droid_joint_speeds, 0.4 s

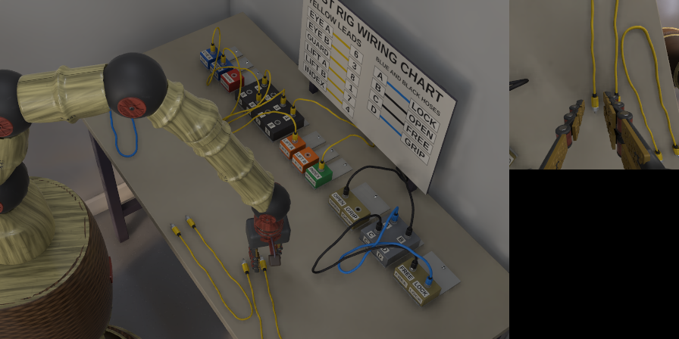R joints 8 19 51 80 14 31 -112, 566 -36 52, 0 13 -99, -100 -3 0, 33. Torso joints 311. Base. Camera 378 -916 1502, 11 62 -78, 99 -17 1

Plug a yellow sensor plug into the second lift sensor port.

[0.00, 0.11, 0.04, -0.06, 0.04, -0.08, -0.04, 0.75, 0.000, 0.000, 0.000, 0.000]
